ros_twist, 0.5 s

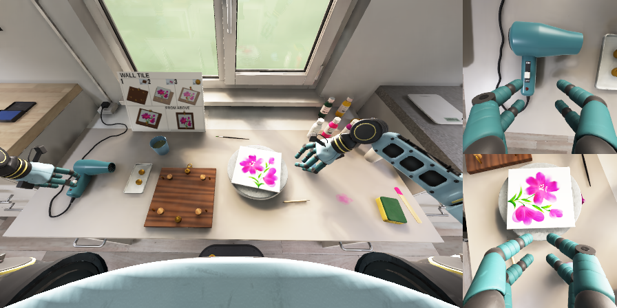R 435 -268 154, 11 46 -88, 97 -24 -1, 20, tips 19 -18 131, 19 18 131, -19 18 131, -19 -18 131. L 377 632 115, 20 1 -98, 5 -100 0, 50, tips 19 33 131, 19 -33 131, -19 -33 131, -19 33 131. Base. Head 0 55. Camera 124 1 653, 57 0 -82, 0 -100 0

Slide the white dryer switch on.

right_twist: {linear: {x: 0.000, y: -0.001, z: 0.000}, angular: {x: 0.00, y: 0.00, z: 0.00}}
right_gripper: {position: 0.020}
right_thumb: {thumb_x: 0.000, thumb_y: 0.000, thumb_z: 0.000}
right_index: {index_x: 0.000, index_y: 0.000, index_z: 0.000}
right_middle: {middle_x: 0.000, middle_y: 0.000, middle_z: 0.000}
right_ring: {ring_x: 0.000, ring_y: 0.000, ring_z: 0.000}
left_twist: {linear: {x: 0.008, y: -0.006, z: -0.081}, angular: {x: -0.01, y: -0.01, z: -0.09}}
left_gripper: {position: 0.050}
left_thumb: {thumb_x: 0.000, thumb_y: 0.000, thumb_z: 0.000}
left_index: {index_x: 0.000, index_y: 0.000, index_z: 0.000}
left_middle: {middle_x: 0.000, middle_y: 0.000, middle_z: 0.000}
left_ring: {ring_x: 0.000, ring_y: 0.000, ring_z: 0.000}
cmd_vel: {linear: {x: 0.000, y: 0.000}, angular: {z: 0.000}}
head: {pan: 0.00, tilt: 0.00}
